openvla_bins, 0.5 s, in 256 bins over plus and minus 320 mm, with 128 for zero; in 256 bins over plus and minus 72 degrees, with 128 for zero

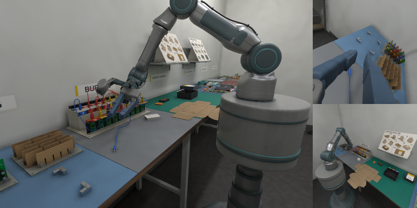R -171 40 679, -30 71 -64, -94 -31 10, 22. Base. Camera 1177, 0 -96 -27

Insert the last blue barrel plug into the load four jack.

128 132 119 114 140 126 62 128 128 128
